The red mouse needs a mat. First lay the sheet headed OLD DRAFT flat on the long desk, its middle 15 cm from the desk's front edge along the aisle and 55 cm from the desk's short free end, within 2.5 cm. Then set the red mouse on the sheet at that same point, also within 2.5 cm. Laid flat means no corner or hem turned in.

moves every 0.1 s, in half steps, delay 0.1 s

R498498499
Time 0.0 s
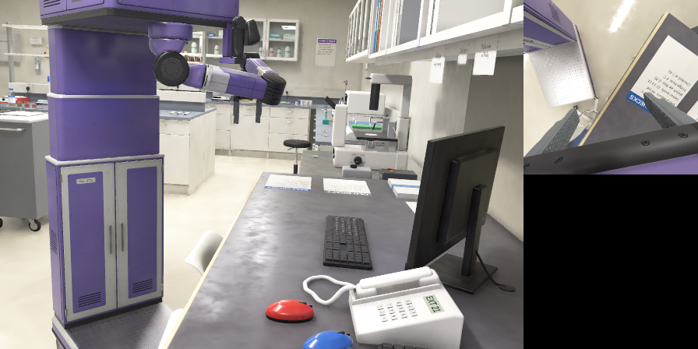C512 R489560792500600500579500561110e510517714

R498502499
R498512499e500514500
R498526499e500530500
R499538497e500540500
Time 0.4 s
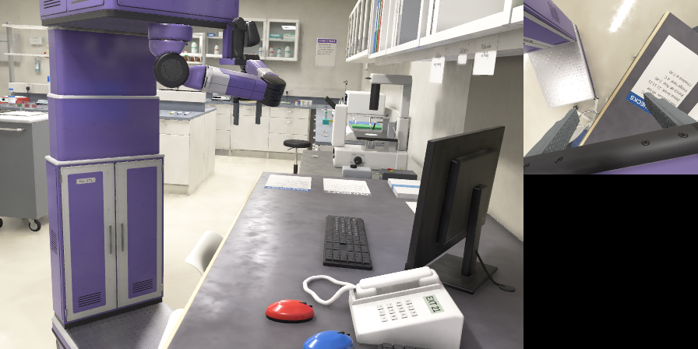C512 R489563792500600500579500561110e510521714

R498548499e501546498
R498548499e501546498
R498542499e500544500
R498538499e500544500
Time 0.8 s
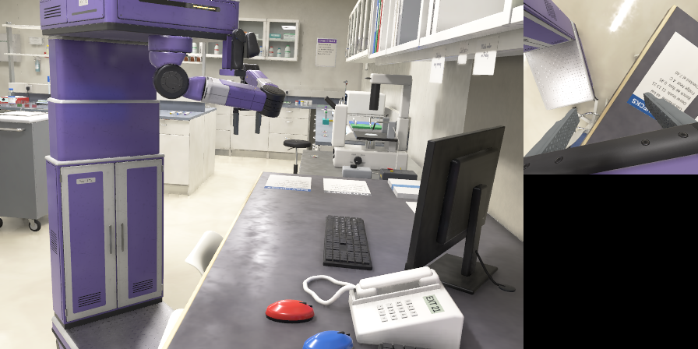C512 R489574792500600500579500561110e510531714

R496540499e500544500
R498540499e500542500
R498540499e500542500
R498538499e500542500
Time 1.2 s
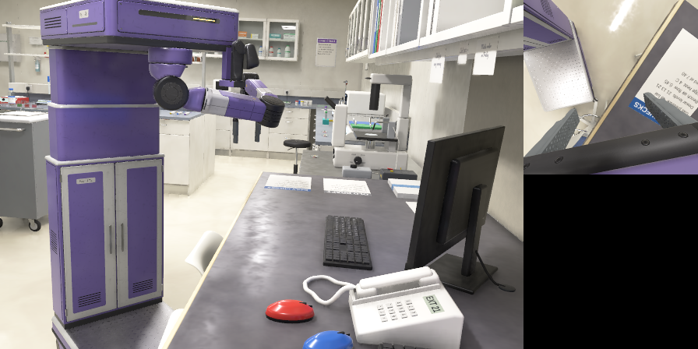C512 R489583792500600500579500561110e510538714

R498536499e500540500
R498526499e499534502
R498512499e500522500
hold
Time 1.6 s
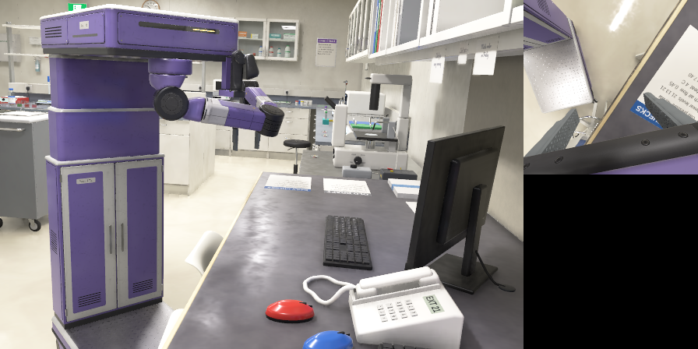C512 R489590792500600500579500562110e510548714

hold
hold
hold
R501500498
R513506498502508501500e507490486
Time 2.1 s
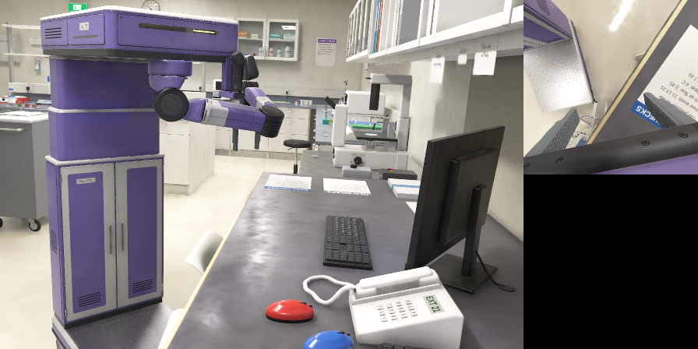C512 R489590792500600500579500562110e510548714

R530516498504516501500e514478473
R547524498508524501500e515484463
R563530497510530501500e513498456
R571534497512534502500e510512453
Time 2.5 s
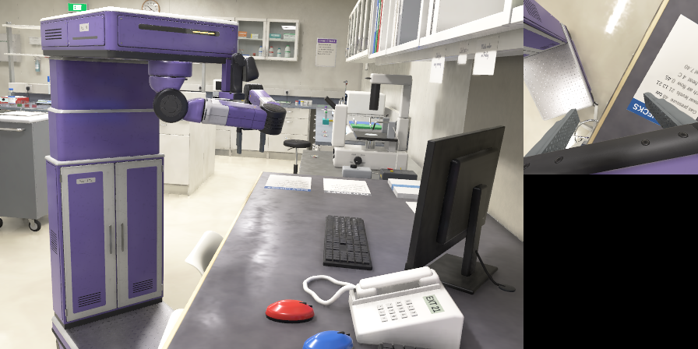C512 R498595792499600504587499549110e513545706

R571538497511536504500
R572536495512536502500
R572534495510534501500
R573534496510534501500
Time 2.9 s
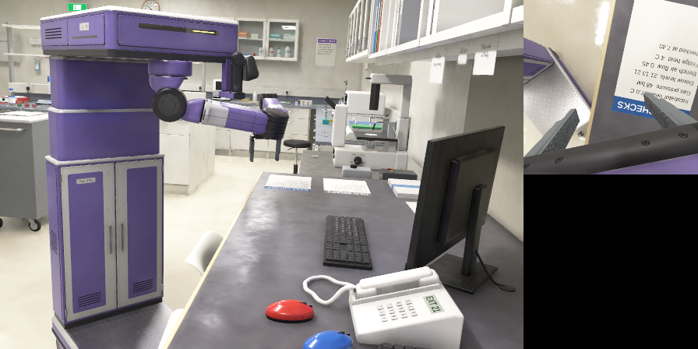C512 R514603791499599513597498524110e514551698

R573532498510534501500
R573528496512536502500
R575526497513536500495
R575522497511534498500
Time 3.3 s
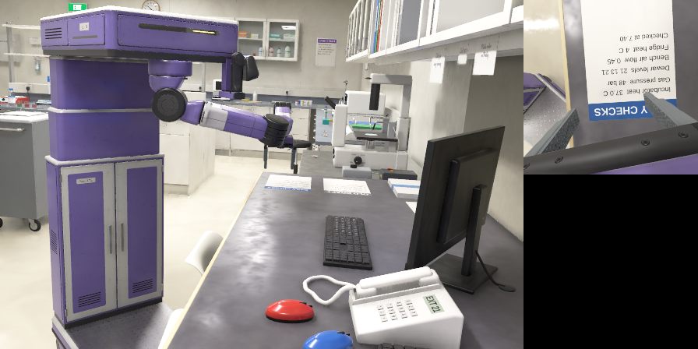C512 R531611791501598520600500496110e514556693

R575520497512534496492
R577516497513534494500
R577514497512534491493
R577512497512534491500e496518499
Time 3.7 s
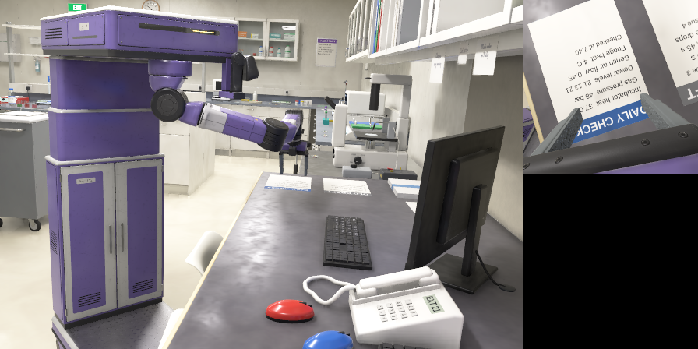C512 R549616790510596527595498470091e513558691

R578510496512534491493
R578506496512534491500
R578504496512534491493
R578506496511534493500
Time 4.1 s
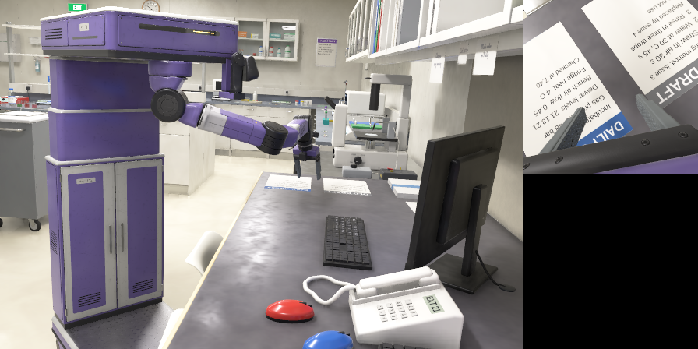C512 R567619789523592531584497446077e513561692

R578506496512534491494
R569504497512534491500
R557504495511532493500
R554506498508520494500
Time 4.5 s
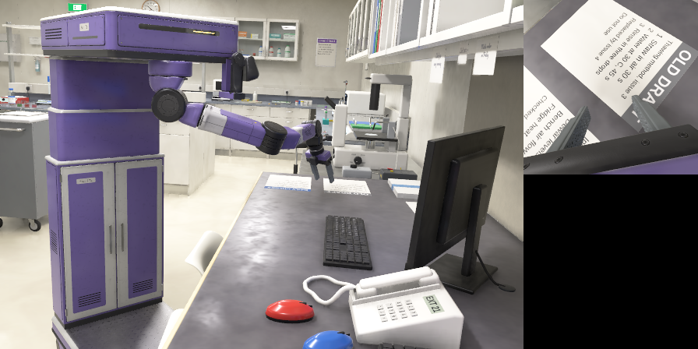C512 R584621788535588531567499426071e512561696

R554508498504510495500
R547508498
R539508499
R522504499
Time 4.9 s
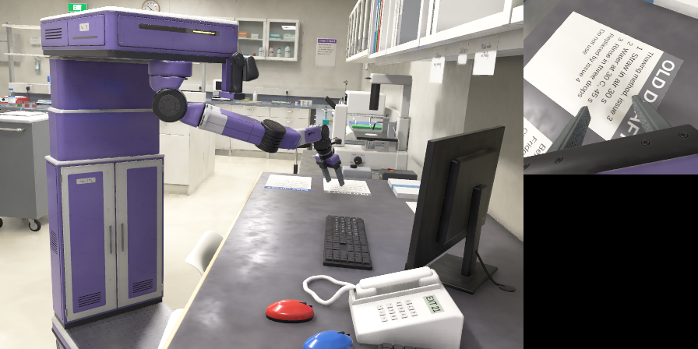C512 R595624787539587530561500421071e511559705

hold
hold
hold
hold
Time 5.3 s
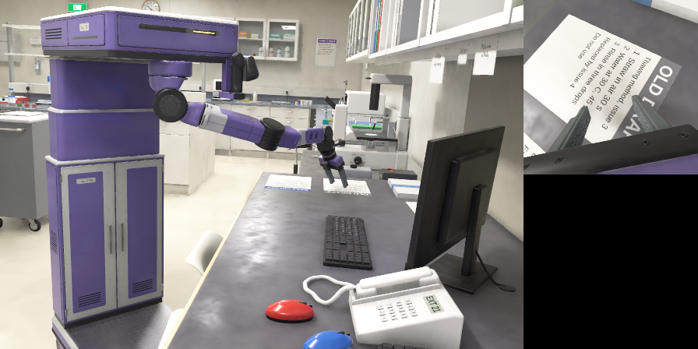C512 R597624787540587530561500421071e511559705

hold
R498496499
R496494499
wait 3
R497506501
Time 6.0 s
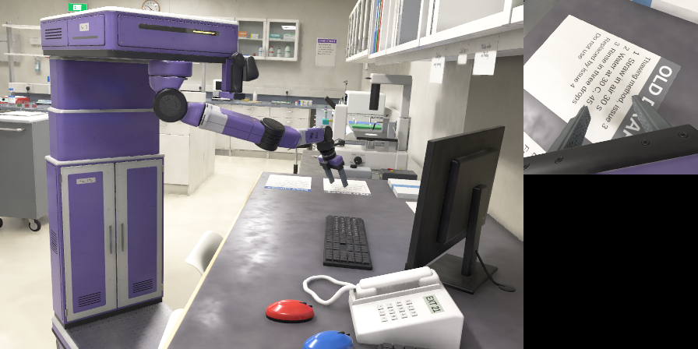C512 R597624787540587530561500421071e511559705

R498516499
R498520499
R498518499
R497514501
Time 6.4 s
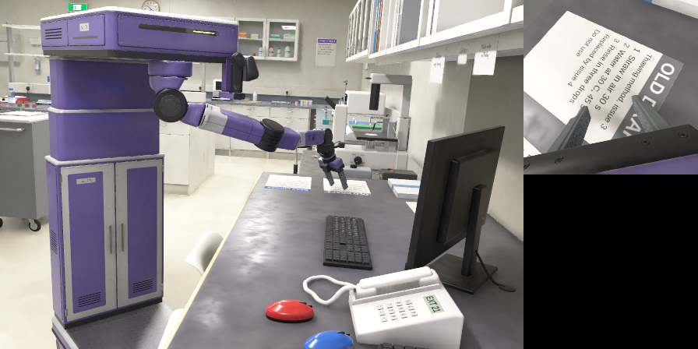C512 R597628787540587530561500421071e510561706

R498510499
R496508499500500500497
hold
hold
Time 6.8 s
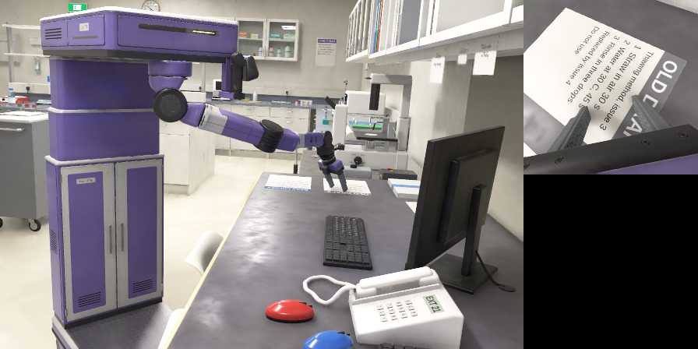C512 R597629788540586531562500421069e510561706

hold
hold
hold
R491506482499502502500
R484506462499504502500
